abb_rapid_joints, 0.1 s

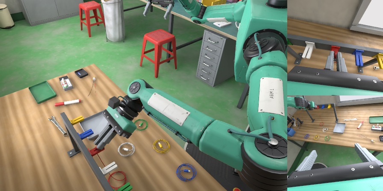R joints 63 36 -36 112 -85 79 -9, 556 -69 402, 14 79 -59, 97 -22 -7, 110. L joints 52 90 -61 120 -148 83 94, 512 623 239, 44 67 -60, 83 -55 0, 9. Torso joints 641. Camera 239 944 785, 27 -70 -66, -94 -35 -1
T_ROB_R: MoveAbsJ [63.2,35.6,-36.3,111.8,-85.3,79.3,-9.2], vmax, fine, tool0;
T_ROB_R: g_MoveTo 110.0;
T_ROB_L: MoveAbsJ [51.9,89.9,-61.0,119.9,-148.4,82.6,94.3], vmax, fine, tool0;
T_ROB_L: g_MoveTo 8.9;
Set_torso [641.3];

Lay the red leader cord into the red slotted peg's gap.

T_ROB_L: MoveAbsJ [51.7,89.8,-61.1,119.1,-148.7,81.8,94.2], vmax, fine, tool0;
T_ROB_L: g_MoveTo 0.0;
